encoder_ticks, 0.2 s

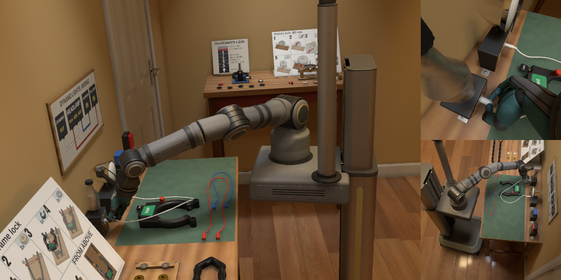R joints -60 77 -47 40 29 60 138, 556 397 38, 41 51 -75, 8 -84 -53, 0, tips 13 30 90, 15 47 92, 6 37 53. Torso joints 579. Base. Camera -68 1509 738, 24 -90 -35, -97 -23 -8
1367,2925,1514,2498,2374,2736,3621,0,13,30,90,15,47,92,6,37,53,579,0,0,2048

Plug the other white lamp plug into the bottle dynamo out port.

1368,2926,1515,2496,2374,2734,3621,0,19,51,75,21,26,74,6,37,53,579,0,0,2048
